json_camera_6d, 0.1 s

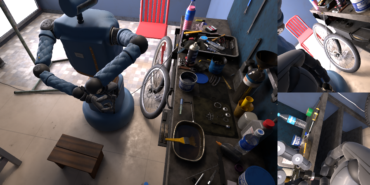R -135 59 984, 97 -20 12, 22 95 -23, 0, tips 18 36 107, 24 52 109, 6 45 63, -14 43 56. L -137 28 945, 1 65 76, -36 71 -60, 15, tips 17 -30 123, 25 -62 124, 6 -61 124, -13 -40 67. Camera 876, 0 -65 -76
{"right": {"position": [-0.135, 0.059, 0.984], "rotation": [0.073, -0.250, -0.966, 0.223, 0.948, -0.228], "gripper": 0.000, "thumb": [0.018, 0.036, 0.107], "index": [0.024, 0.052, 0.109], "middle": [0.006, 0.045, 0.063], "ring": [-0.014, 0.043, 0.056]}, "left": {"position": [-0.137, 0.028, 0.945], "rotation": [0.934, 0.270, -0.236, -0.358, 0.712, -0.604], "gripper": 0.015, "thumb": [0.017, -0.030, 0.123], "index": [0.025, -0.062, 0.124], "middle": [0.006, -0.061, 0.124], "ring": [-0.013, -0.040, 0.067]}}

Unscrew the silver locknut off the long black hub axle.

{"right": {"position": [-0.134, 0.059, 0.983], "rotation": [0.073, -0.249, -0.966, 0.223, 0.948, -0.228], "gripper": 0.000, "thumb": [0.024, 0.052, 0.100], "index": [0.023, 0.034, 0.091], "middle": [0.006, 0.045, 0.063], "ring": [-0.013, 0.043, 0.056]}, "left": {"position": [-0.136, 0.029, 0.945], "rotation": [0.995, -0.077, 0.058, 0.096, 0.760, -0.643], "gripper": 0.004, "thumb": [0.018, -0.043, 0.120], "index": [0.025, -0.057, 0.123], "middle": [0.006, -0.056, 0.122], "ring": [-0.013, -0.040, 0.065]}}
